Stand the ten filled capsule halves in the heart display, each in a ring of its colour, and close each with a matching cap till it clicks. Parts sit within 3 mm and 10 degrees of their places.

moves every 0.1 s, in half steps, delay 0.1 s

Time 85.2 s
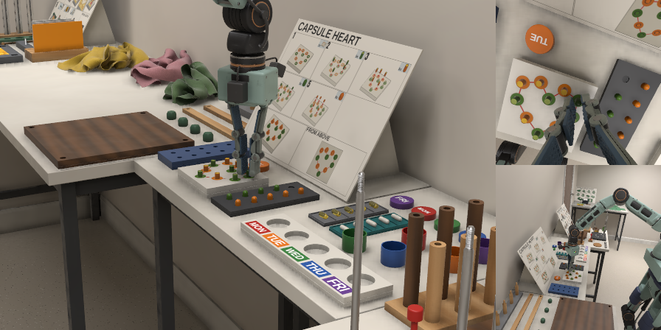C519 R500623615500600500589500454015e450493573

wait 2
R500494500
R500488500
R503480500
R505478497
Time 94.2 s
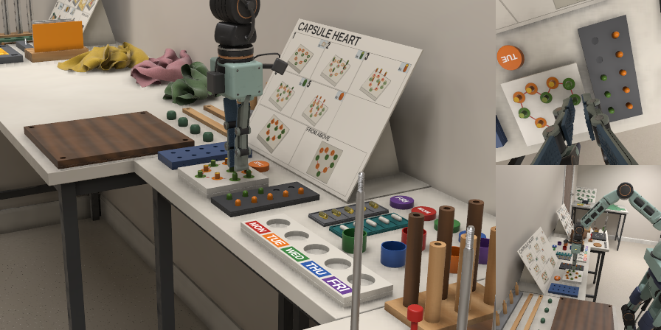C519 R496618609501600500546500411015e446484574

R540504465
R535506469
R527508475
R518508486500500500500
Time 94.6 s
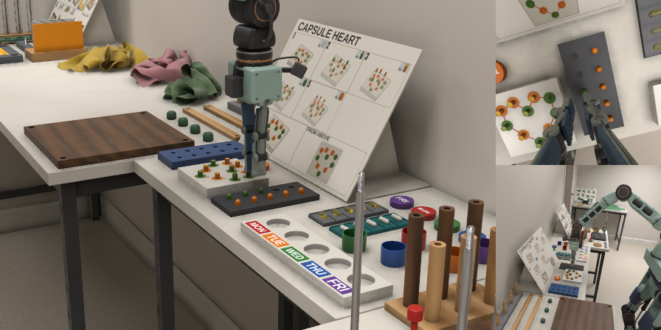C519 R504619602500600500546500411015e448488570

R511506493
hold
hold
R500500500
hold
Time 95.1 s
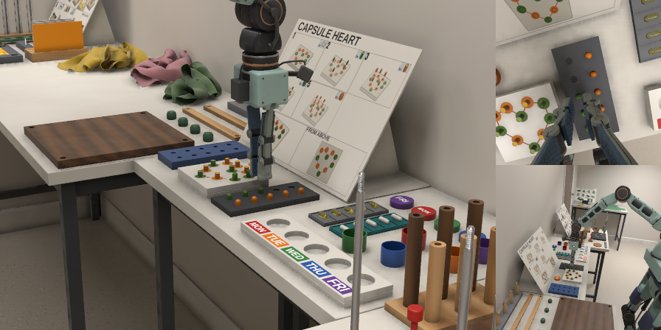C519 R505620601500600500546500411016e449490569

hold
R500508500
R498518499
R501524498
R500524500
R500520500
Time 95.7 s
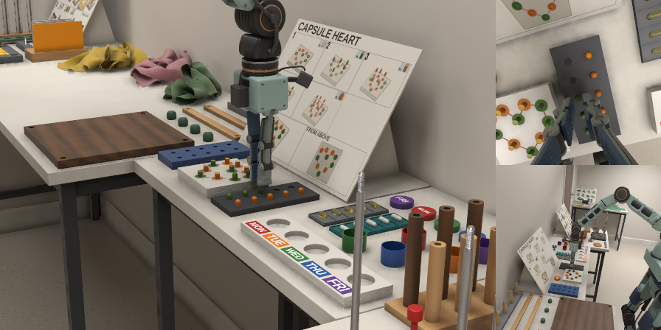C519 R505623601500600500546500411015e450492569

R500514500
R500510500
hold
R500502500
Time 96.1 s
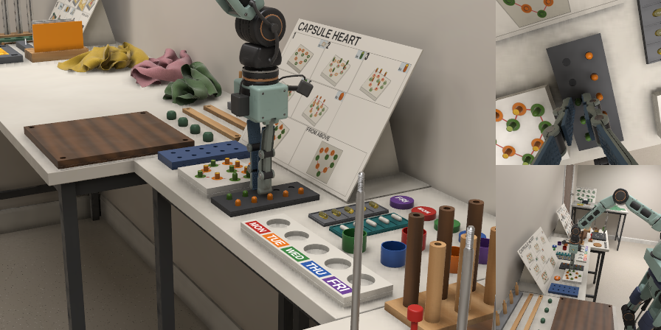C519 R505627601500600500546500411015e451494569

R500500500500500500484
hold
hold
hold
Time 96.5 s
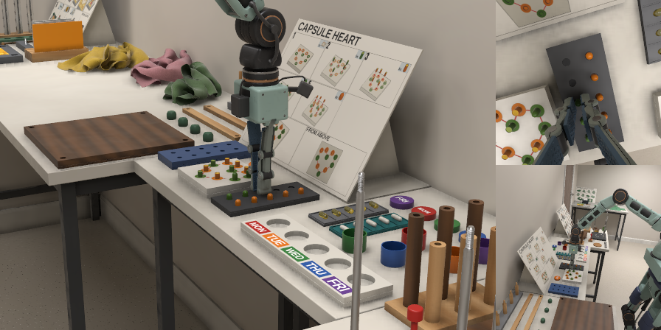C519 R505627601500600500546500411011e451494570

hold
hold
R500494500
R499484502
R498474503
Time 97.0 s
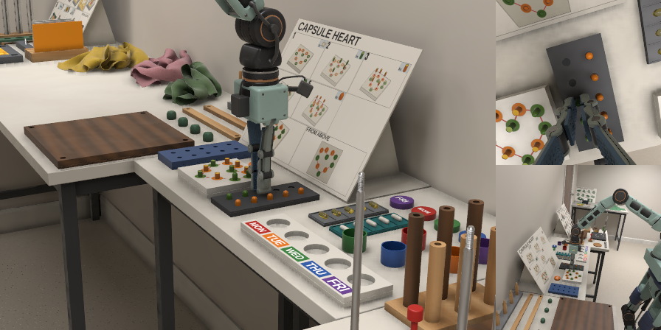C519 R505627601500600500546500411009e451494569

R493468509
R483470528
R470476551
R460486570
